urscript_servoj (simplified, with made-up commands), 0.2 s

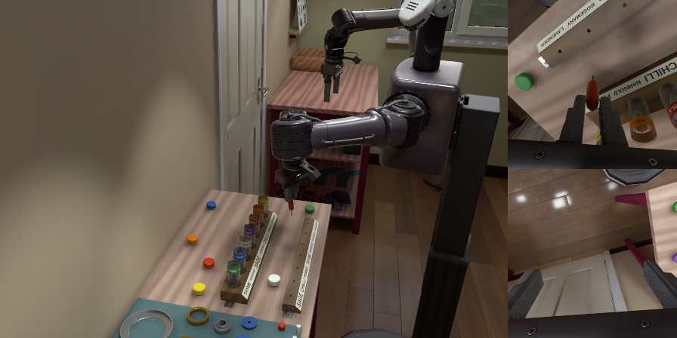R joints 162 56 -146 118 -84 34 135, 397 -321 366, 0 0 -100, 0 100 0, 110. L joints 93 49 -107 124 -65 -9 134, 388 120 148, 9 -18 -98, 48 87 -12, 15. Torso joints 867. Base. Camera -45 1392 912, 36 -82 -44, -91 -41 1
right: servoj([2.8318, 0.9810, -2.5490, 2.0599, -1.4713, 0.5883, 2.3559])
right: rq_move(0)
left: servoj([1.6193, 0.8595, -1.8594, 2.1698, -1.1380, -0.1528, 2.3412])
left: rq_move(221)
set_torso([0.867])
set_base([0.000, 0.000, 0.0000])

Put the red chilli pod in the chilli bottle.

left: servoj([1.6822, 0.9201, -1.8350, 2.1110, -1.2030, -0.0789, 2.2417])
left: rq_move(224)
set_base([0.000, 0.000, -0.0001])
